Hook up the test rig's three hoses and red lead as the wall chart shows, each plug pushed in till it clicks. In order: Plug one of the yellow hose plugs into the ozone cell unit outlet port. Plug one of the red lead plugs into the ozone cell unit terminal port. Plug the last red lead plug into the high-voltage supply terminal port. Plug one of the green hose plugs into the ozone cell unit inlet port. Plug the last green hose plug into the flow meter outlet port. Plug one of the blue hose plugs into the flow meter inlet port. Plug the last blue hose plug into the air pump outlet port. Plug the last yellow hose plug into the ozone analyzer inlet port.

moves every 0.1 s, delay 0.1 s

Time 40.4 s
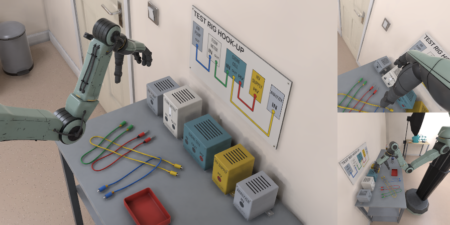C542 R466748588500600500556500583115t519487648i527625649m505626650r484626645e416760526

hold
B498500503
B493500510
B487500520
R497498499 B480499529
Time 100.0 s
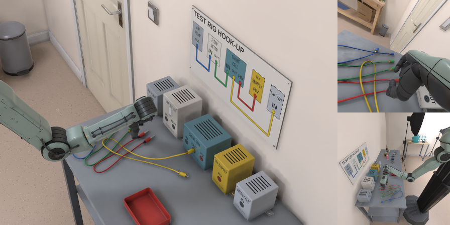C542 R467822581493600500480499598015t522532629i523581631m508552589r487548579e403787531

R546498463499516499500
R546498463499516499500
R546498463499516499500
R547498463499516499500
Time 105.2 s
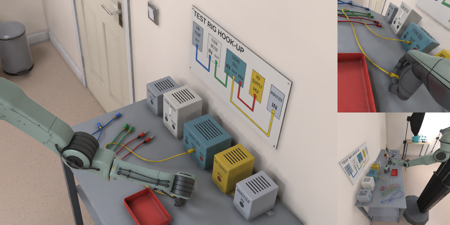C542 R511840512493600502526500597000t522542627i525568630m508554576r487552567e431762500

hold
hold
Rt504517492i503484491
Rt502507497i501493497
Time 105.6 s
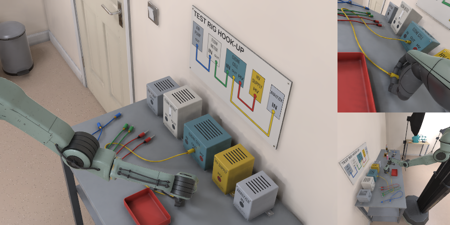C542 R512840513493600502526500596000t522542627i525568630m508554576r487552567e431762500

Rt500499500i501500500
hold
Ri500501499
Rt500500499
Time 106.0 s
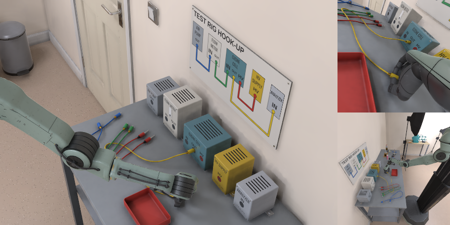C542 R512840513493600502526500596004t522539628i525569631m508554576r487552567e431762500

Rt500498499i500502499
Rt500494502i499507500m500499503r500499503
Rt501493501i499508500m500499507r500498506
Rt501497501i499506501r500499506
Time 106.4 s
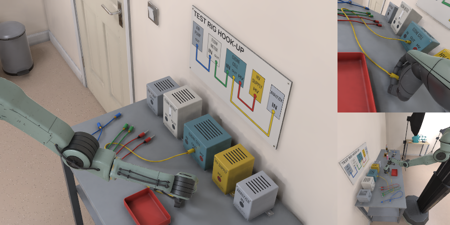C542 R512840512493600502526500596009t521536628i525574630m508554578r487551568e431763500

Rt500501500i499502501m500500507r500499506
Rt500503500m500500506r500499506
R500499500m500499506r500498505
Ri500499500r500499504
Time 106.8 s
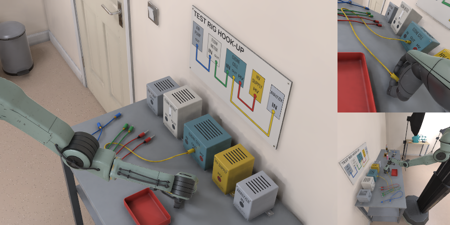C542 R512840513493600502526500596012t522535629i524578631m508553586r487550576e431762500

R499498500r500499502
R499494500
R500488500
R500479500
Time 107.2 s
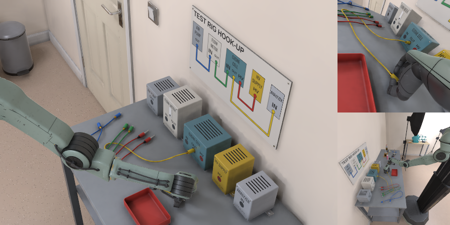C542 R511838512493600502526500596010t522536629i524577631m508552589r487548579e430764500

R500472501500501500500t500498500i500502500
R498472505500505500500t500495500i499505500
R494476511500511501500t500491502i499508500
R491481516501515502500t500489502i499510500
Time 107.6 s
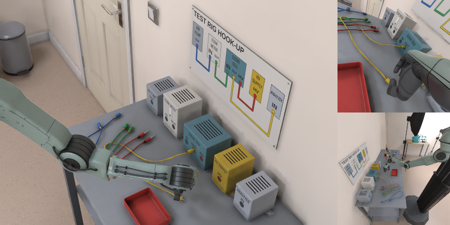C542 R511827514494600502532500595014t522533629i523580631m508552589r487548579e425770502

R489489521501520503500t499489504i498511504
R487496524502524503500t496489509i498508508
R486499528502528502500t496490513i497511514
R484499530502531502500t499491514i499509515
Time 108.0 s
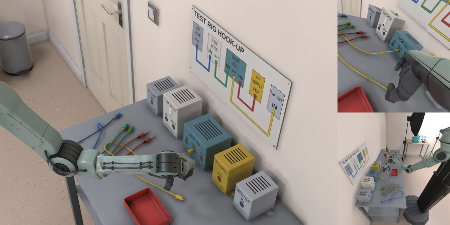C542 R506822523492599506561500580035t520519636i521593637m508552589r487548579e411782508

R483499531503531502500t503495510
R483499531503530502500t503498505
R484498530503530501500i500500501
R484498529503529501500t499499500
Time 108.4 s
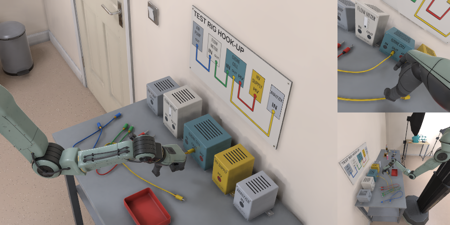C542 R499822537493599513590500543046t521512648i520601650m508552589r487548579e394792517

R484499529503528501500t499498500
R485499528503527500500t499498500
R485499527502526500500t499499500
R486498526502526500500
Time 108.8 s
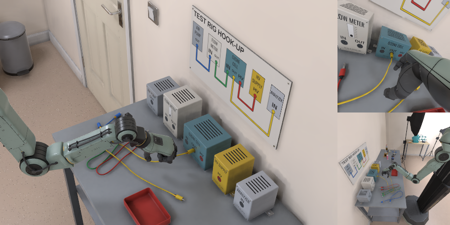C542 R493821548499598519600500507047t520511649i520602650m508552589r487548579e384796521

R486498527503526500500
R485499528503527500500
R484499528503527499500
R485502528502526499500
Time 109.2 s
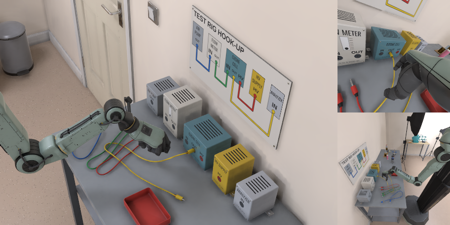C542 R487820560508597521594500467048t520510649i520602650m508552589r487548579e378797527

R485508528502525500500
R487514526501521500500
R490517521500515500500
R493515515500510500500
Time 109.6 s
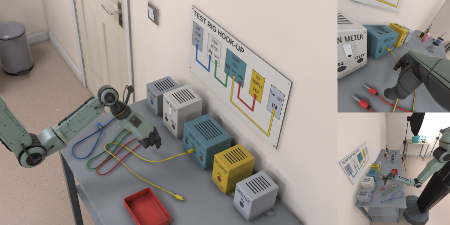C542 R481824573518597519574499432048t520510648i520602650m508552589r487548579e377796534

R495511508501506501500
R497506503
R499502501
R500501500500500500500
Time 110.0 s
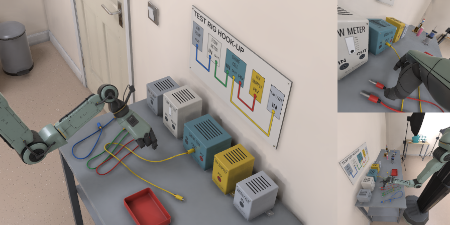C542 R479828576519597518568500427048t520510648i520602650m508552589r487548579e378796536

hold
hold
hold
R504502504
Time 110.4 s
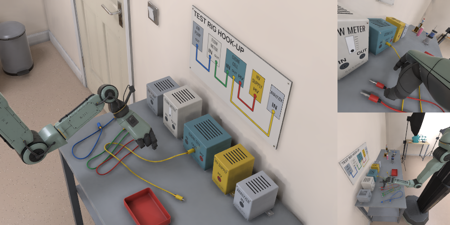C542 R479828576519597518568500427048t520510648i520602650m508552589r487548579e378796536

R508505508
R510508510
R509510509
R506510506
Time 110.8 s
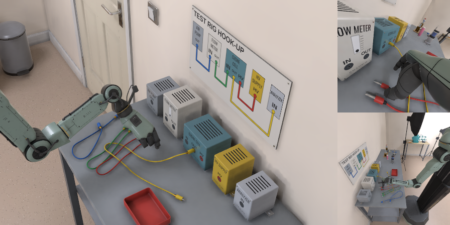C542 R483831580519597518568500427048t520510648i520602650m508552589r487548579e380795538

R503508502t500501499i500499497
R502506500500501500500t500503497i500498498
R501504498500502500500t500508499i500493500m500500499r500500499
R501503498500502500500t500500499i500499498m500500501r500500501
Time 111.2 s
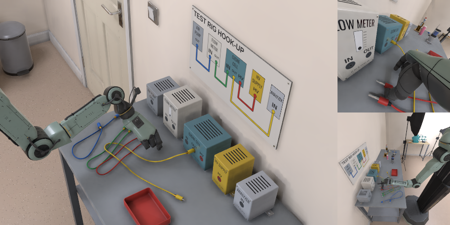C542 R484834581519597518567500426044t520513647i520600648m508552589r487548579e382794539

R501504498500502500500t500501496i500497492
R501504498500502500500t500501493m500500501r500500501
R501504498500503500500t500504491i500498492
R501505499t501505490i501496492
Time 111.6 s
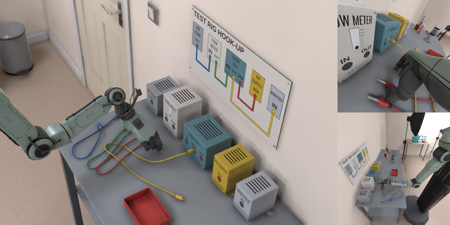C542 R484836580519597517565500424039t520516642i520595641m508552590r487548580e382794539

R500505500500502500500t502505490i502496492
R500505500500502500500t502505491i502496493
R500505500500503500500t501504495i501496496
R500504500t500504498i500495498
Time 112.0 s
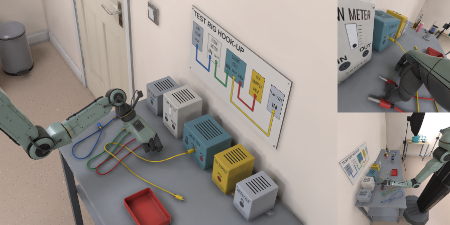C542 R485838579520597516562500422030t522522630i522590631m508552590r487548580e383794540

R500502500500502500500i500496500
R500500500500502500500t500502500i500495500
R500499500500502500500t501503500i501495500
R500500500500503500500t501505500i501495500
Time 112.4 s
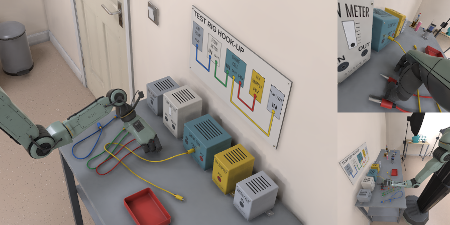C542 R485839579521597516559500420024t522525629i522584631m508552590r487548580e383793540

R500500500
R500500500500501500500t500504500i500499500
hold
Rt500500499i500498499
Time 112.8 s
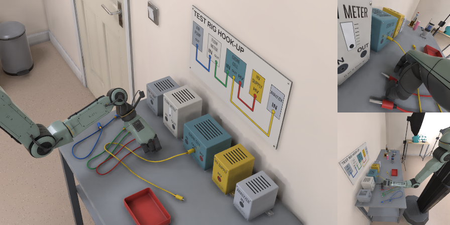C542 R485839579521597515557500418016t523531629i523581630m508552590r487548580e384793541

Rt500503498i501494498m500500497r500500497
Rt500507497i501490496m500499496r500500496
Rt500508497i501492497
Rt500499501i499505502m500500502r500500502
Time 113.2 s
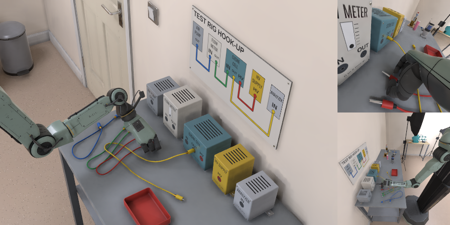C542 R485839579521597515557500418006t523537626i524572627m508551586r487548577e384793541

hold
hold
Rm500501501
Ri500501500
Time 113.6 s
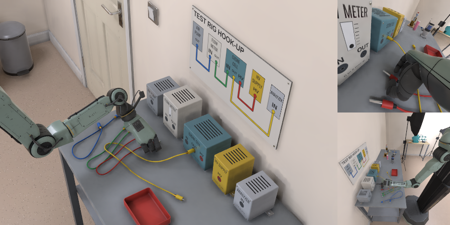C542 R485839579521597515557500418014t523533628i523580630m508552589r487548580e384793541

hold
R499500500500503500500t499502500i500498500
R498502500500509500500t500503499i501497499m500500499r500500499
R497503500500514500500t500500501i500499500m500500501r499500500
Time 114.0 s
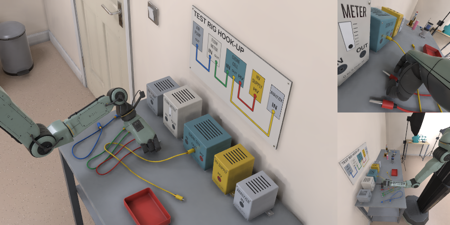C542 R484839579522597514554500416014t522533628i523580630m508553589r487548580e384793541

R498502500499514500500t500502500i500497500m500500501r500500501
R499501500499510500500t500503501i500496501m500500501r500500501
R499501500500505500500
Rt500503500i501495500
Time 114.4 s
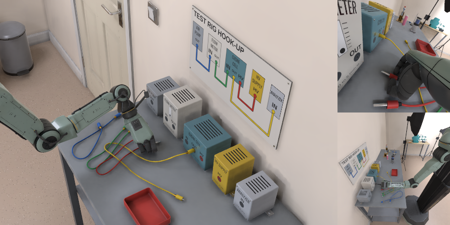C542 R484840579524597510539500408009t522536629i523576631m508552590r487548580e387791545

Rt500503500i501495500
Ri501495500
Ri500495500
Rt500499500i500498499
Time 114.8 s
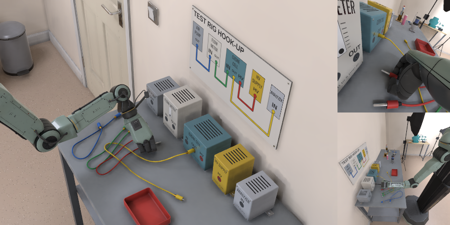C542 R484840579524597510538500408003t523539629i524570631m508552590r487548580e388790546

R500498500t501508496i502491495m500500497r500500497
R501492499t502516491i504484489m500499496r500500496
R501484499t503521488i504481487
R502475498t502517491i503485491m500500496r500500496
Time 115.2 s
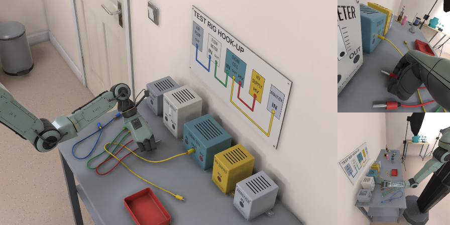C542 R484838579524597510538500408000t522540627i525567629m508552587r487548577e388790545

R505468494t502514494i503487494m500500496
R511465485502500501500t501510497i501491497m500500496r500500497
R519471474504500502500t502511496i499490496m500500496r500501497
R528485462506500503500t503512495i497490495m500500496r500501497
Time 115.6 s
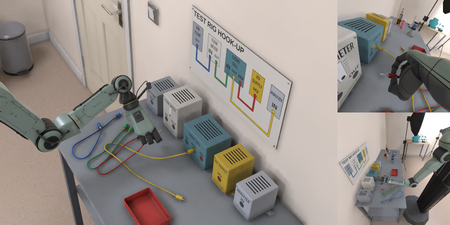C542 R488823572523596513539503408000t521541628i526567630m508552582r487549573e391790544

R534496453508500504500t503509496i500491496m500500496r500501497
R537500450509500504500t503510495i501491495m500500496r500501497
R535503452508499503500t503513494i501488493m500501497r500501497
R532507460505496502500t503515492i502486491
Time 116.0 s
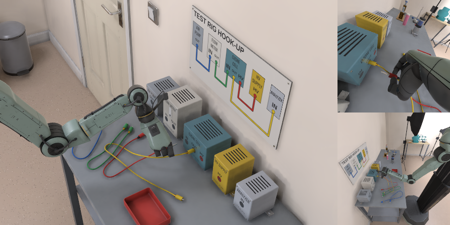C542 R502822554517596524538516409000t522540628i525568631m508552577r487550569e398788537

R527510468503494501500t503517491i503484490m500502499r500501498
R522512477502494500500t503519490i503482489r500501499
R516511485501495499500t504521488i502480487
R510508492500496499500i503481487
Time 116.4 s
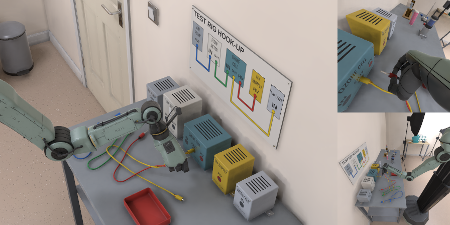C542 R513827541513594531546522414001t522541628i526567630m508554576r486551567e406785530

R505505496
R502502499t503518491i504484490r500501500
Rt502514494i502487493m500501498r500501499
Rt502510496i502491495r500501498
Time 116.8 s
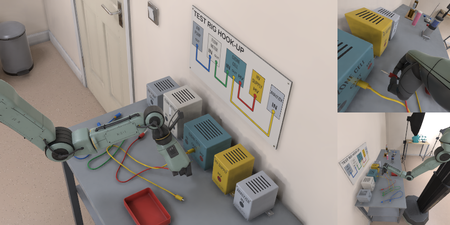C542 R515829540513594530548521415001t523541628i525567630m508554575r486552567e406785529

Rt502509496i502492496m500500499r500500499
R500500500500499500500
hold
hold
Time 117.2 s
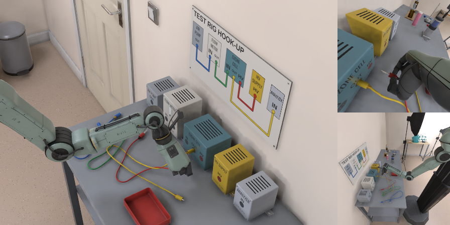C542 R515829540512594530548521415002t523540628i525568631m508555574r486552566e406785529

R504500503499500501500
R509501505
R513501507499501502500
R513502507499501503500i501491495m500500501r500500501
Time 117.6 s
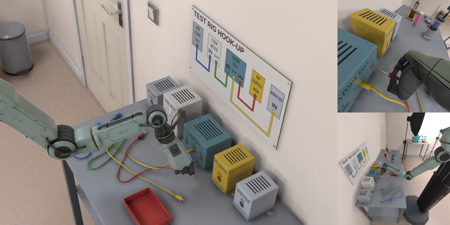C542 R517829541511595530548521415002t523540628i525568631m508555574r486552566e408784530

R510500506499500502500t501511495i501490494
R506500504t501510496
R503500502t501509496i501491495
Ri502491495
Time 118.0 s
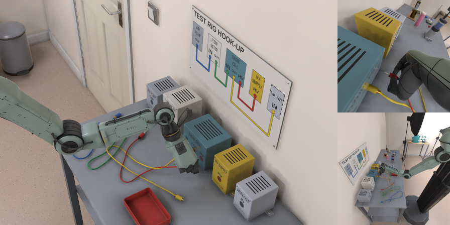C542 R521829543509595528547521414002t523540628i525567631m508555575r486552567e414779532

hold
hold
R501500501500499500500
R502500502
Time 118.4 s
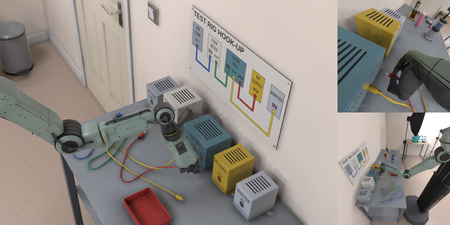C542 R521829543509595529547521414002t523540628i525567631m508555575r486552567e414779532

R502500502500499500500
R503500502
R504500502
R505500503
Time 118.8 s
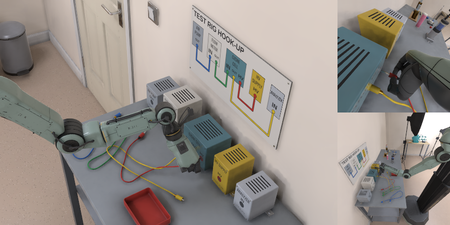C542 R523829545509595529548521415002t523540628i525567631m508555575r486552567e416778533

R505500503
R506499504
R507499505t501511495i501490494
R507500505
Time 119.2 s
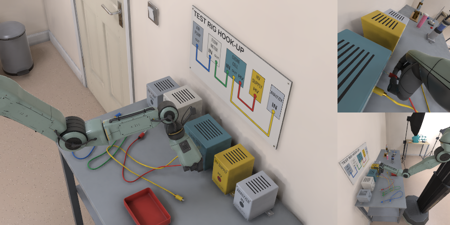C542 R525829546509595529548521415002t523540628i525568631m508555575r486552567e418777533

R507499506t502513494i503488493
R508499507t503515493i503486491
R507500506t503517492i504484490
R507499507t503519490i502481488
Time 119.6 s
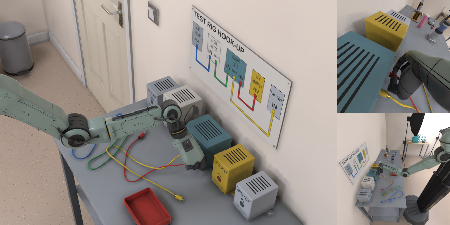C542 R527830547508595528548521415001t523541628i526568630m508555575r486552567e421774535

R507499507t504520489i503480487
R508499507
R509499508
R509500508
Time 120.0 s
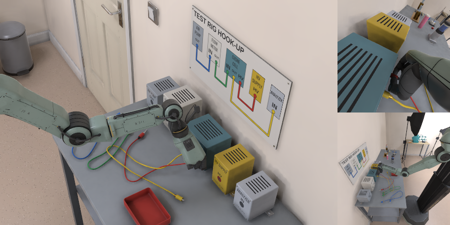C542 R529830548509595529548521415000t522542627i525568630m508555575r486552567e422772535

R507499507
R505499506
hold
hold
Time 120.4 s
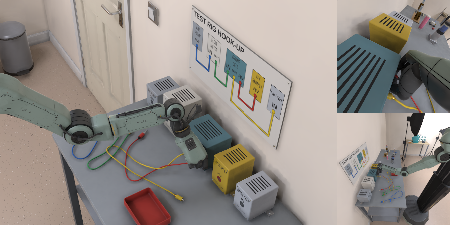C542 R530830549509595529548521415000t522542627i525568630m508555575r486552567e423771536

R502499503
R500499500
R499499499
R498499498
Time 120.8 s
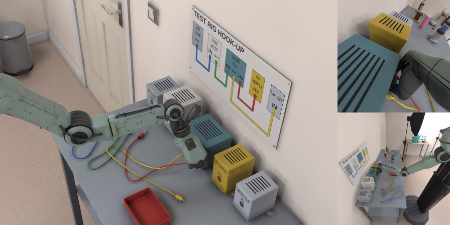C542 R530830549509595529548521415000t523542628i525567630m508555575r486552567e422772535

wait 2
Rt502516492i503485491
R500500499t501505498i501494498
Rt500499500i499500500
R500500500i499500500
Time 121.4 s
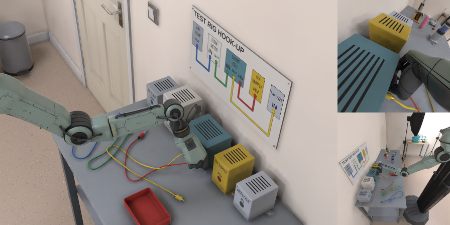C542 R530829548509595529548521415001t523541628i525568630m508555575r486552567e423772535

R500500501t500500499i500501499
R499499500t500500499i500501499
R496495498t501498499i500503499
R491490496t500493502i499508500m500499504r500498504
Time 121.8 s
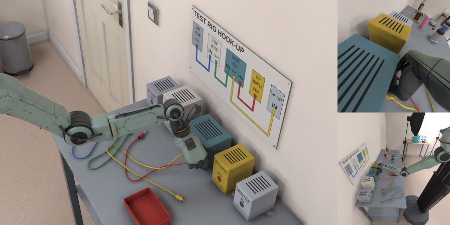C542 R529829548509595529548521415004t523539628i524570630m508555575r486552567e423772535

R483486496499499500500t500495501i499508500m500499507r500498506
R475483501498497499500t499499501i499504501m500500507r500499506
R466488514498495498500t499498500i499503500m500500507r500499507
R460494527497492498500t499497500i499504500m500500506r500499506
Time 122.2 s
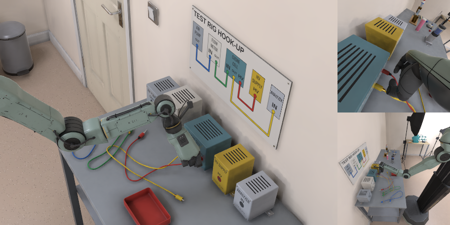C542 R521823548509596527551519416011t523535629i523577631m508554582r487550573e416778534

R455497535496490497500t500497500m500499506r500498505
R452497539496490496500t500499500i500502500r500499503
R450498539496489496500
R450497539497489495500m500500501r500500501
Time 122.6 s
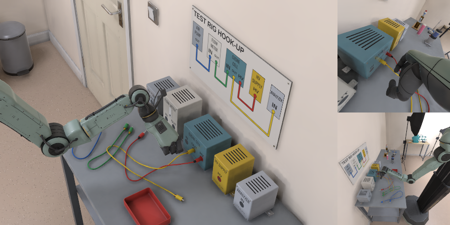C542 R498821565512597522565509425016t522532629i523581630m508553589r487548579e394790537

R450499539497489495500
R452502538497488496500
R458510533498488497500
R466518526499489498500
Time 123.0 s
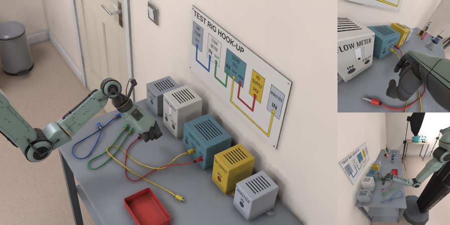C542 R480821579515597520576502435016t522532629i523581630m508553589r487548580e382794537

R476522518500490499500
R485522511500492500500
R491516506501495500500
R496510503501497500500
